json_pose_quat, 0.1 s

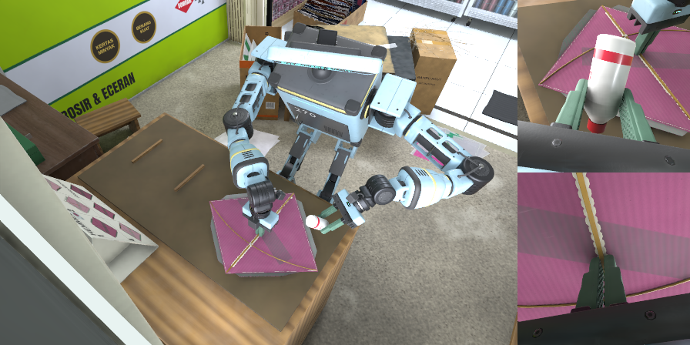R 621 47 21, 1 0 -100, 8 100 0, 4. L 539 226 106, 62 -55 -56, -66 -75 0, 36. Base. Camera 1151 362 1034, -56 -34 -75, -53 85 1
{"right": {"position": [0.621, 0.047, 0.021], "rotation": [0.004, 0.039, 0.999, 0.002], "gripper": 0.004}, "left": {"position": [0.539, 0.226, 0.106], "rotation": [0.167, 0.826, -0.313, 0.439], "gripper": 0.036}, "base": [0.000, 0.000, 0.000]}

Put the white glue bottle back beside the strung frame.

{"right": {"position": [0.622, 0.046, 0.020], "rotation": [0.004, 0.039, 0.999, 0.001], "gripper": 0.018}, "left": {"position": [0.539, 0.226, 0.107], "gripper": 0.000}}
